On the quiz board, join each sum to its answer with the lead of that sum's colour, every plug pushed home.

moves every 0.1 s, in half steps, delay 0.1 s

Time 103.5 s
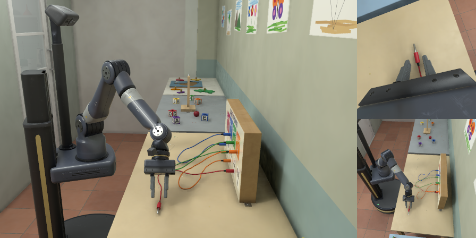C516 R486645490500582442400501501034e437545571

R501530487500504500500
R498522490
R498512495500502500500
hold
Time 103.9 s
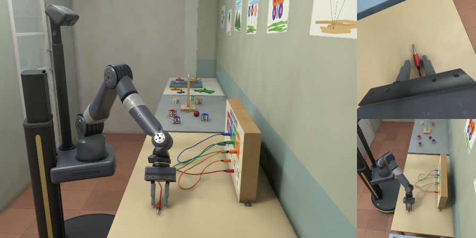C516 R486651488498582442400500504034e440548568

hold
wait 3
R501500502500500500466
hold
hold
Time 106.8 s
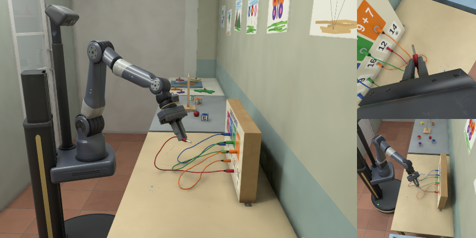C516 R509604534542581459429500429013e416526599

R545496598502468499500
R545500598502468499500
R546502598500468500500
R548506601500466500500
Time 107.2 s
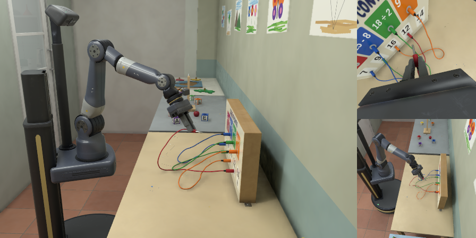C516 R519603556550581470449500414013e415525603

R547510599500466500500
R546516596502464499500
R545520589502464499500
R547522584502464499500
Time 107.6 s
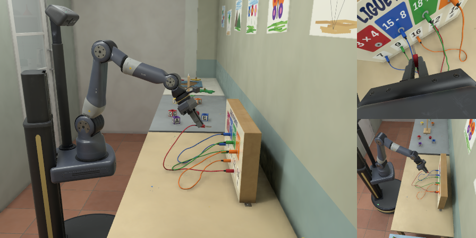C516 R530606578556581484473500404013e419526606

R547524580500466500500
R549526565500478500500
R546524549
R535518528
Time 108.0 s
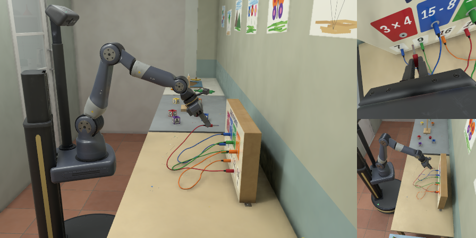C516 R541611595558581497495500400013e428529607

R519508509
hold
R500498500
hold
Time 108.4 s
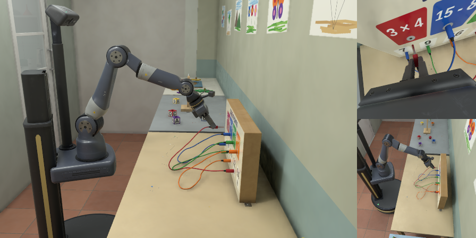C516 R546614599558581498496500400013e434532608

hold
hold
R505500498
R514500498
R514500498502498499500
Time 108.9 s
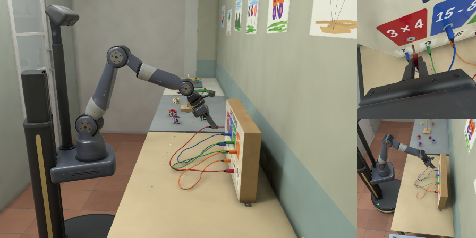C516 R547614599558581497496500400013e434532608

R513500499
R513498499
R513498501
R513500501
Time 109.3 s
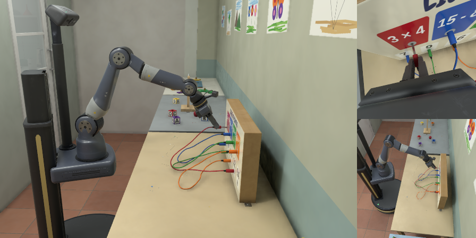C516 R550614599558581499496501400013e437533608

R511498500
R506498499
hold
hold
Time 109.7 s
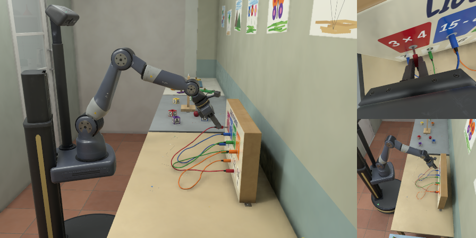C516 R552614599558581499496501400013e439534608

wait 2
R511500500
R523500498
R528500498
R528500498
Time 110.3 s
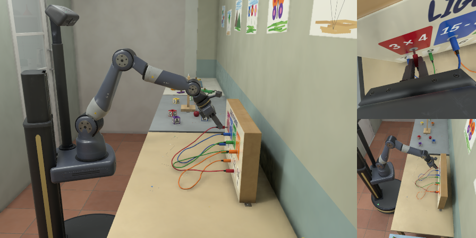C516 R555614599558581499496501400013e441536607

R530500498
R530500499
R528500498
R530500498
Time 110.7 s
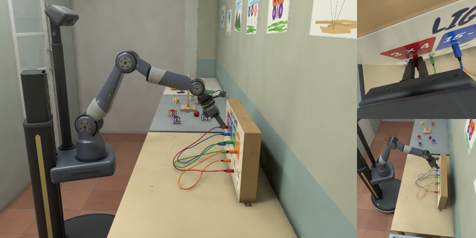C516 R558614599557582499496501400013e444538607

R532500499
R530500498
R519500498
R510500498499500492500
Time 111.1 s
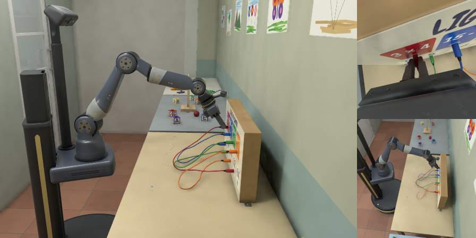C516 R558614599556583499496501400013e445539607

R502500499
R496500500
hold
hold
